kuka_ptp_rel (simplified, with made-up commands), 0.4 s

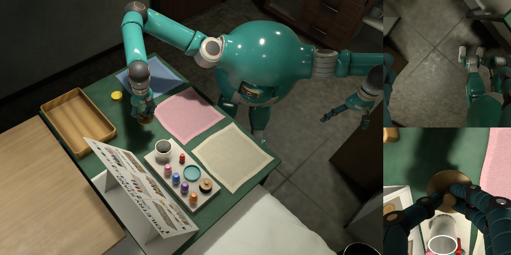R joints 92 125 -62 119 -68 84 61, 364 -458 142, 0 -1 -100, -76 65 -1, 8, tips 0 -13 145, 12 12 146, -12 12 147. L joints 142 108 -80 133 -57 102 -32, 331 301 223, 0 0 -100, 0 -100 0, 126, tips 0 75 145, 12 -74 147, -12 -74 147. Torso joints 355. Base. Camera 1049 -225 1057, -58 -3 -81, -13 99 5

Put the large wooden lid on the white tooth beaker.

R: PTP_REL {A1 0.81, A2 -13.70, A3 7.40, A4 -4.43, A5 -3.40, A6 7.49, A7 10.35}
R: GRIP(0.0)
